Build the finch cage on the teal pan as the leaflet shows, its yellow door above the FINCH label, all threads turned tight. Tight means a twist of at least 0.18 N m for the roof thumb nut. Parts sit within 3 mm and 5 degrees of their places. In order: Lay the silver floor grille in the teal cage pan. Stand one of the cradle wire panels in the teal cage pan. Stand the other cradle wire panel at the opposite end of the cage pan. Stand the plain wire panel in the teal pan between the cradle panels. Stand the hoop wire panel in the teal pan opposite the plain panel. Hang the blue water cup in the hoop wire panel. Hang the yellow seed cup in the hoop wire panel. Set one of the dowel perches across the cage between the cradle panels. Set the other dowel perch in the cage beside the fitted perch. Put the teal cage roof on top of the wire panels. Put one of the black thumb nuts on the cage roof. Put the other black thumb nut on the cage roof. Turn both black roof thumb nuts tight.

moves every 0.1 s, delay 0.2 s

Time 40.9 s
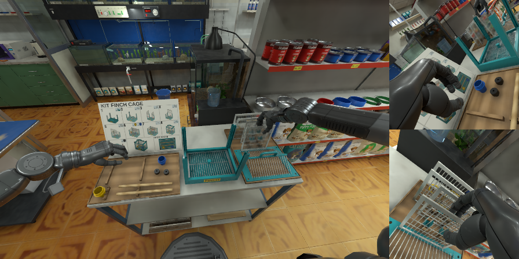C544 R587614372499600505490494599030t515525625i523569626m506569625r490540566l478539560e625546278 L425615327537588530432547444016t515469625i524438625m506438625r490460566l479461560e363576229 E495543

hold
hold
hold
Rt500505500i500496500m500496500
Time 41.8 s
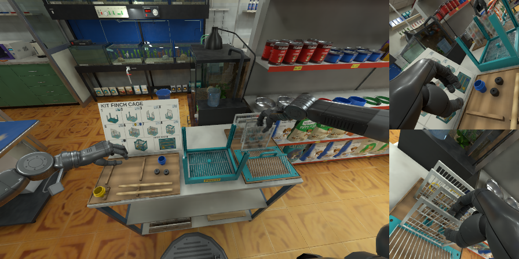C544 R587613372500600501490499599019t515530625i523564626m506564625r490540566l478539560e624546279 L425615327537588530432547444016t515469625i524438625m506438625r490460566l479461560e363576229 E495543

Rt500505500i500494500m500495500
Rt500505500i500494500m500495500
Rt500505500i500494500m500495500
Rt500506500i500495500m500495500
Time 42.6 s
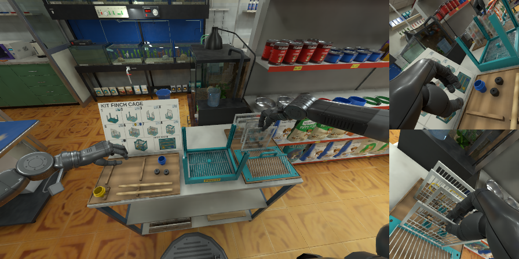C544 R587613372500600501490499599000t515537625i523552626m506553625r490540566l479539560e624545280 L425615327537588530432547444016t515469625i524438625m506438625r490460566l479461560e363576229 E495543

R500497499t507544474r500500497
R500490499t508544474i495480489m499482489r500500497l500500498
R500482500t508542475l501500498
R500477500r500500497l501501498
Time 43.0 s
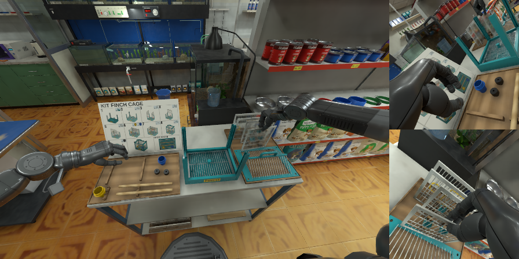C544 R587612372500600501490499599000t514540624i524552626m505554625r490540563l479540557e625545279 L425615327537588530432547444016t515469625i524438625m506438625r490460566l479461560e363576229 E495543

R500476500r500500497l500501498
R500479499
R500484499r500501497l500500498
R500491500
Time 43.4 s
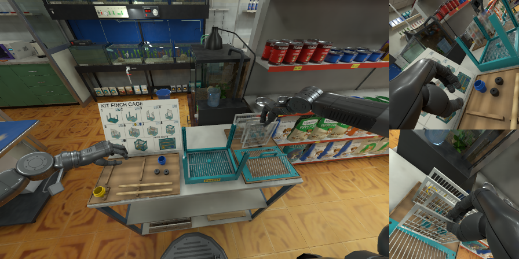C544 R587603372500600502490499599000t515540624i524552626m507554625r490540559l479540554e625543278 L425615327537588530432547444016t515469625i524438625m506438625r490460566l479461560e363576229 E495543

Rl500501498
hold
Rr500501499
R500499499
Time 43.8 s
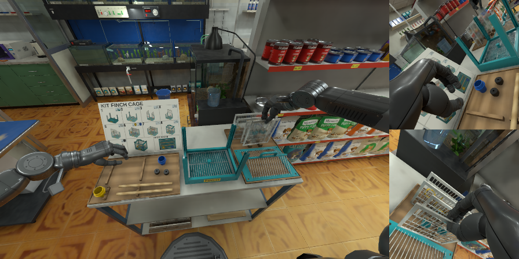C544 R587600372500600502490499599000t515540624i524552626m507554625r490541557l478541552e625543278 L425615327537588530432547444016t515469625i524438625m506438625r490460566l479461560e363576229 E495543

hold
R500492499r499501499
R500482499
R500469498
R500458498
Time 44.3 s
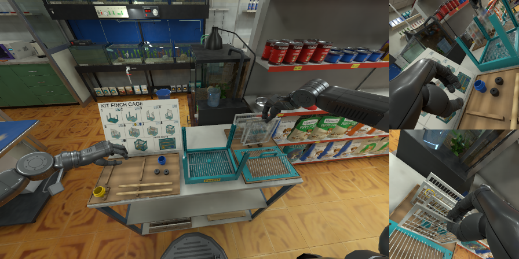C544 R587597372500600501489499599000t515540624i524552626m507554625r490542556l478542551e625542277 L425615327537588530432547444016t515469625i524438625m506438625r490460566l479461560e363576229 E495543

R500450497e498484497
R500445497
R500443497
R499444498
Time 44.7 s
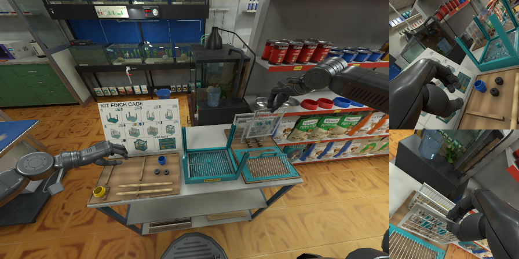C544 R587574371500600502490498599000t515540624i524552626m507554625r490542556l478542551e625537276 L425615327537588530432547444016t515469625i524438625m506438625r490460566l479461560e363576229 E495543

R497450496500496500500
R493457493500491500500e495485500
R490470491500487500500
R487485490501483500500
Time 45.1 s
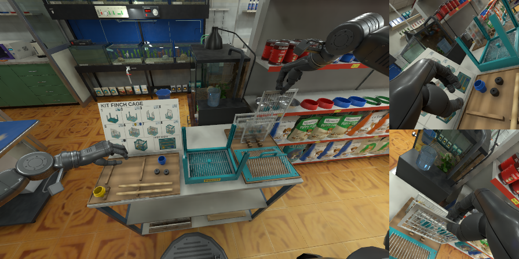C544 R585557369500600502484498599000t515540624i524552626m507554625r490542556l478542551e622531277 L425615327537588530432547444016t515469625i524438625m506438625r490460566l479461560e363576229 E495543

R486496489501481501500t508542475i493477488r500501500
R486499489500481501500
R485500489500481501500
R485500489501481500500
